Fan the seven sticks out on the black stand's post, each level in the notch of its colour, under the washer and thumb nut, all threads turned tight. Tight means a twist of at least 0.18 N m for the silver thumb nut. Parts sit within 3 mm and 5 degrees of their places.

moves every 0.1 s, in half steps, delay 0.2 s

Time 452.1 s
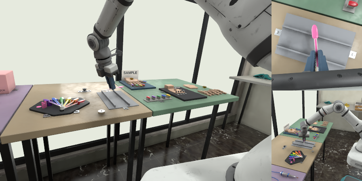C516 R474551420522593529579500439007e510444345

R432500473500430500500
R433500470500430500500
R433498468500430502500
R434498464500430500500
R435500460500430500500
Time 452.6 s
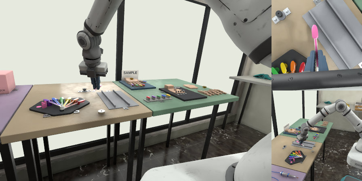C516 R453550412497593536600500507007e508440338

R436500454500428500500
R437500450500428500500
R438500446500430500500
R437500442500430500500
R439500438500428500500
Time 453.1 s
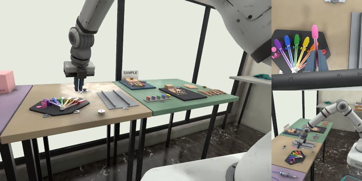C516 R436550400476593526574500567007e506439334

R442502435500430500500
R446508437500438500500
R459518453500456500500
R476524470500476500500
R490516488
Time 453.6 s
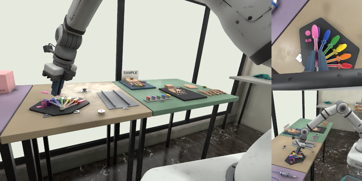C516 R421552384466594509525500597007e500442332

R496508497500498500500
R500502500
hold
hold
hold
hold
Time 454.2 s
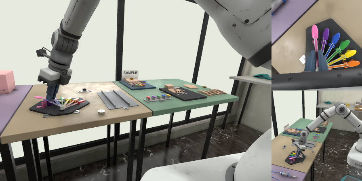C516 R420555382465594507521500598007e499444332

R500502498
R498504498
R498506498
R500508500
R502514500
R502520500
R500516500
